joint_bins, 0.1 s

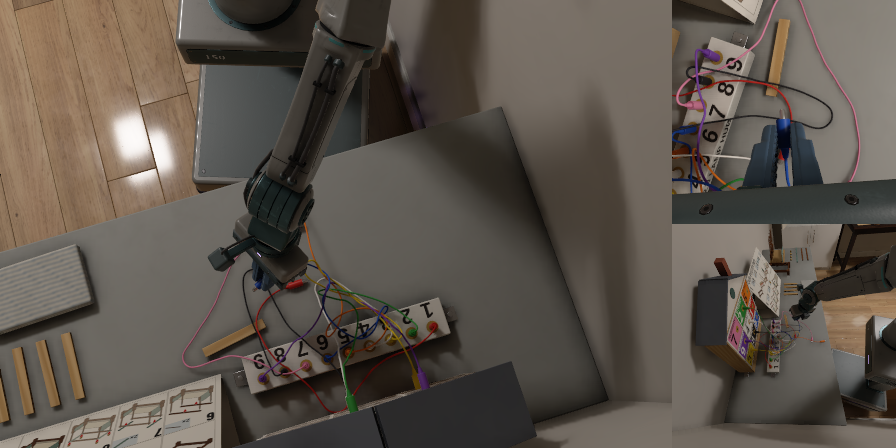R joints -56 38 -57 117 42 27 21, 564 44 132, 33 -17 -93, -71 -69 -13, 10. Torso joints 488. Camera 726 166 1309, -21 -1 -98, -3 100 -1

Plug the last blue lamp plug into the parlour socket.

151 123 151 123 130 122 95 1 128
